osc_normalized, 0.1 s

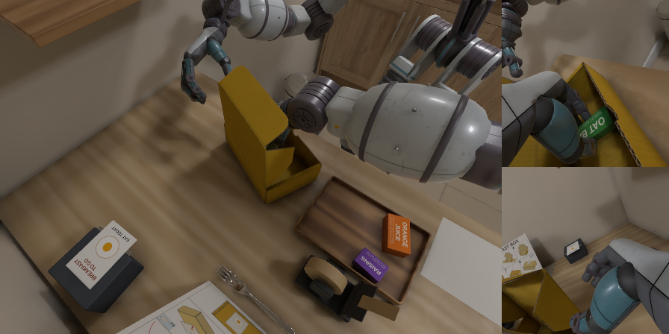R 710 -138 935, 4 87 -49, 100 -4 0, 62, tips 22 18 154, 30 100 155, 6 100 155. L 643 -7 812, 28 0 -96, 4 100 1, 31, tips 22 -32 153, 30 -83 155, 6 -83 153. Base. Camera 901 369 1381, -28 -48 -84, -86 50 0

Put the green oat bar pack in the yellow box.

[0.000, 0.000, 0.000, 0.000, 0.000, 0.000, -0.04, 0.000, 0.000, 0.000, 0.000, 0.000, 0.000, 0.000, 0.000, 0.000, 0.000, 0.000, 0.000, 0.000, 0.000, 0.000, 0.74, -0.002, 0.028, 0.004, 0.002, -0.023, 0.003, 0.000, 0.000, 0.000, 0.000, 0.000, 0.000]
